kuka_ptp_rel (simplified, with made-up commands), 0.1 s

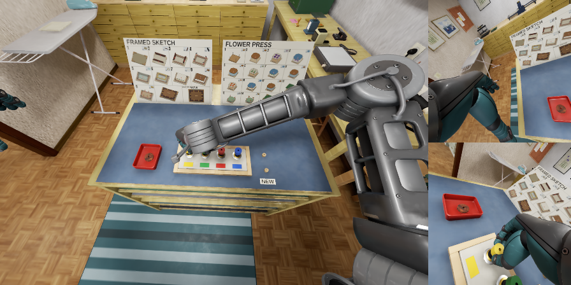R joints 111 33 -115 115 -118 60 -98, 520 -47 942, 0 0 -100, 98 19 0, 19, tips 14 29 124, 23 62 125, 6 64 125, -10 41 59. L joints 99 53 -61 98 75 -98 40, 560 272 1213, 0 0 -100, -100 0 0, 96, tips 15 12 123, 21 -106 124, 4 -106 125, -13 -107 122. Torso joints 522. Base. Head -24 58. Camera 223 -28 1432, 49 -22 -85, -41 -91 0

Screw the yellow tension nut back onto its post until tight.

R: PTP_REL {A1 -0.56, A2 -3.51, A3 0.89, A4 -2.47, A5 2.55, A6 7.39, A7 9.39}
R: GRIP(3.9)
